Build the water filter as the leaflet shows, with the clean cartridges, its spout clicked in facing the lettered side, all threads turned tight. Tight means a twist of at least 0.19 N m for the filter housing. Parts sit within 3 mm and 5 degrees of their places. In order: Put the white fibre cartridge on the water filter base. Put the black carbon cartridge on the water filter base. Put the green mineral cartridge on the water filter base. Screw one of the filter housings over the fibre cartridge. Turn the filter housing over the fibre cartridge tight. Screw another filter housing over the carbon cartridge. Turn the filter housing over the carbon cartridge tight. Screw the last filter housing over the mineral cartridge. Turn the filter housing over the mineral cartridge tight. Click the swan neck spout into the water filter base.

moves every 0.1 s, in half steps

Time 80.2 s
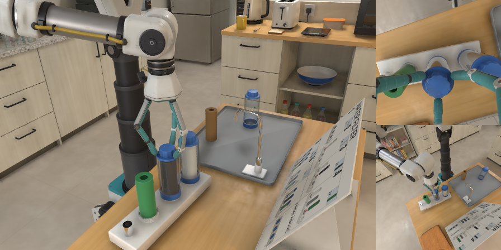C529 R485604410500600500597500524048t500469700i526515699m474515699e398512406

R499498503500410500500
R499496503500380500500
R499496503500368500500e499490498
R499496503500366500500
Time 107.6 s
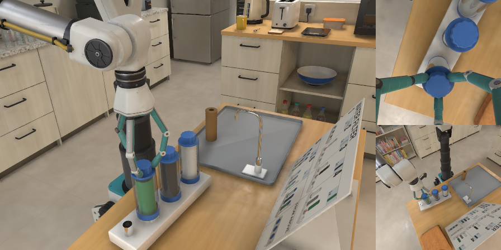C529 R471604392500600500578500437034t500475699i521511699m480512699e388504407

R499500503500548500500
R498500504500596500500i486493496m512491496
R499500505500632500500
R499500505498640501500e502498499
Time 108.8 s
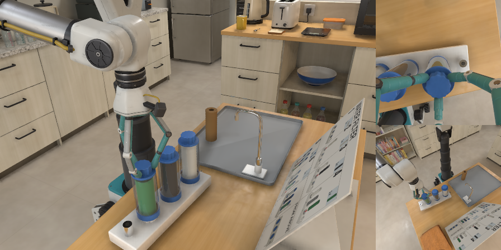C529 R471604392500600500404500472034t500476699i521511699m480512699e387505408

R500500504500644500500
R500500504500644500500
R500498504500644500500e502496499
R500498504500644500500
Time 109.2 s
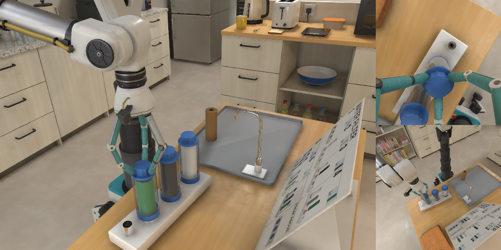C529 R471604392500600500423500564034t500476699i521511699m480512699e388505408

R499498503500644500500
R499498503500644500500
R499498503500642500500i485495496m511489496
R499498503500642500500
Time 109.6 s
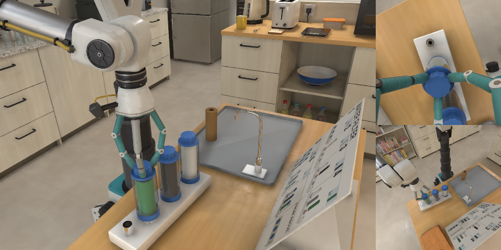C529 R471604392500600500500500600034t500476699i520512699m479511699e388505407

R499498503500642500500
R499498503500642500500
R499498503500642500500e500500500
R499498503500642500500i487493496m513491496
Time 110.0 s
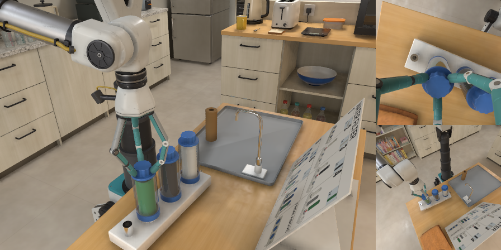C529 R471604392500600500576500565035t500476699i520512699m479511699e388506408

R499498503500642500500
R499498503500636500500
R499498503500596500500
hold
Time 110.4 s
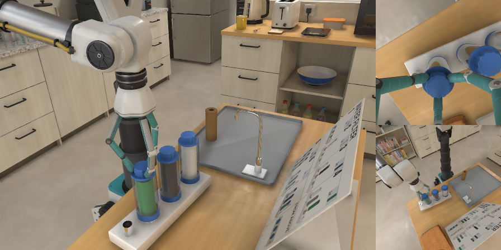C529 R472604392500600500600500499034t500476699i520512699m479511699e388506408

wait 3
Rt500507498i490495497m510493497
Rt500502499i497498499m503498499
Rt500499500i501500500m499500500
Rt500499500i501501500m499500500
Rt500498500i501501500m498501500
Rt500498500i502501500m498501500
Rt500496500i503502500m497502500
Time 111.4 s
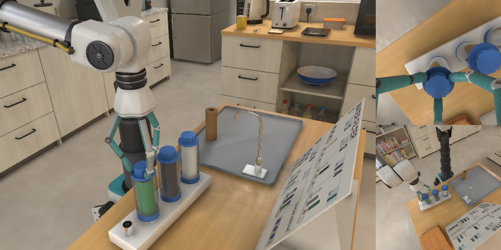C529 R471605392500600500600500496041t500473699i523514699m476513700e388506408

Rt500498500i504502500m497502500
Rt500498500
Rt500499501
R500496504500494500500
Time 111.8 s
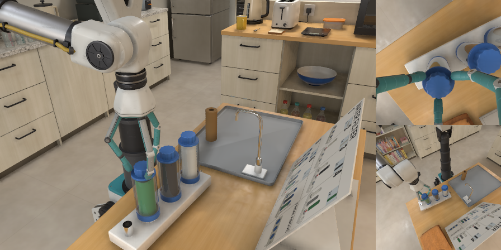C529 R471605392500600500600500496048t500470699i526515699m474515700e388506408

R500496504500454500500
R500496504500410500500e502496499
R499498503499378498500
R499498503499368498500
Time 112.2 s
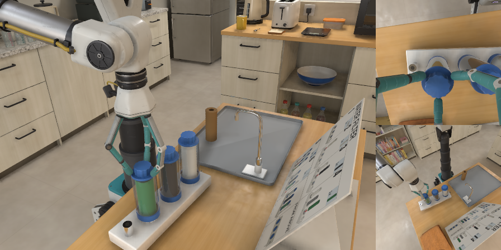C529 R472604392500600500592500539048t500469700i526515699m474515700e388505407

R498498504500366500500
R499496503500364500500
R499496503500364500500
R499496503500364500500e502494499
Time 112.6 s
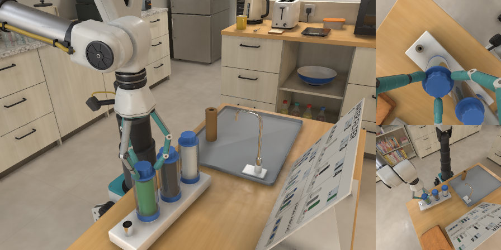C529 R471604392500600501524499597048t500469700i526515699m474515700e388506408

R499498503498364501500
R499496503499364498500
R499498503499364498500
R499496503500366500500
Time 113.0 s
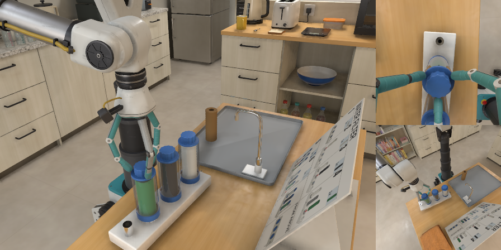C529 R471604392500600500445500583048t500469700i526515699m474515700e388505407

R499496503500366500500
R500496504500364500500
R500498504500364500500
R499498503499364498500e496494500
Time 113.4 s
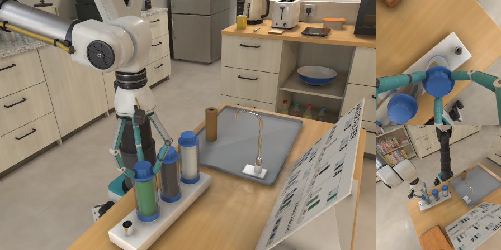C529 R471604392500600500401500516048t500469700i526515699m474515700e388505407

R499496503499364498500
R499496503500364500500
R499496503500364500500
R499498503500364500500
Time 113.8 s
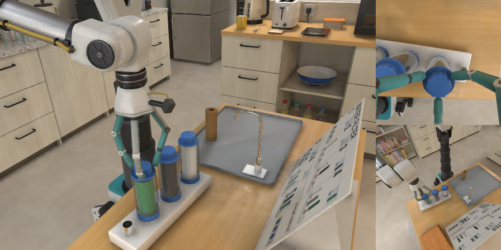C529 R472604392500600500422500437048t500469700i526515699m474515700e388505407

R499498503500364500500
R498496504500364500500
R500496504500364500500e502496499
R500496504500364500500
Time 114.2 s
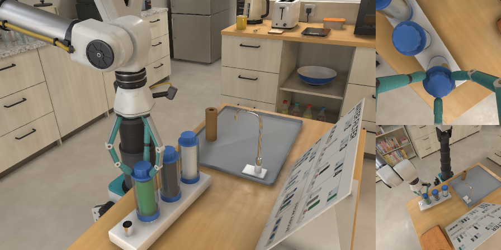C529 R471604392500600500494500400048t500469700i526515699m474515700e388505407

R499496503500364500500
R499498503500366500500
R499498503500366500500
R499498503500372500500
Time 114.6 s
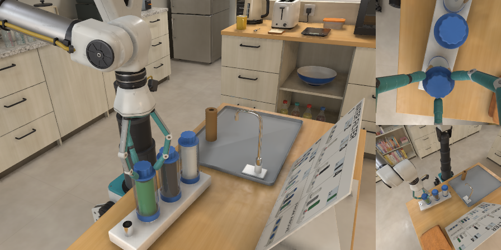C529 R471604392500600500569500427048t500469700i526515699m474515700e388505407

R499496503500410500500
R499496503500454500500
hold
hold
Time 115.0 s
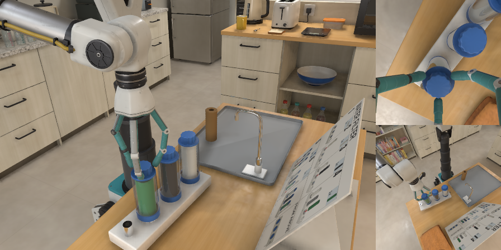C529 R471604392500600500587500451048t500469700i526515699m474515700e388505407

hold
Rt500503500i498499500m503499500
Rt500509500i493496500m508496500
Rt500513500i490494500m511494500
Rt500513500i490494500m510494500
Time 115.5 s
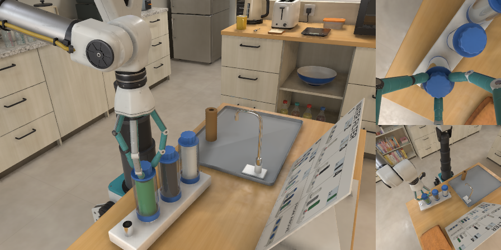C529 R471604392500600500587500451037t500476700i522513700m478513700e388505407

Rt500503499i498498499m503498499
Rt500506497i492495497m509494496
Rt500511495i487492495m515491494
Rt500513496i486492495m515491494
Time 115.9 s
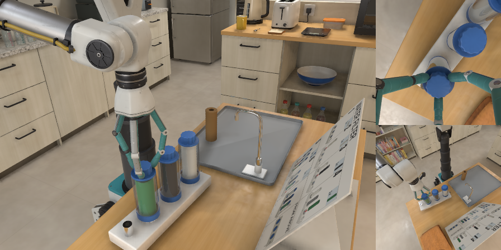C529 R471604392500600500587500451035t500476700i521512700m479512700e388505407

R500498504500508500500
R499498503500546500500
R499496503500590500500e502494499
R499496503500620500500t500508498i490496497m510493497
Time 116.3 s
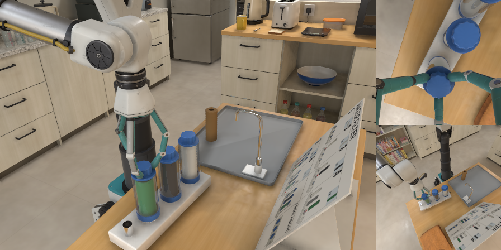C529 R471604392500600500573500432035t500477699i521511699m480513699e388505407

R500498504500632500500
R500498504500634500500i489497497m509492497
R500498504498636501500
R499498503498636501500
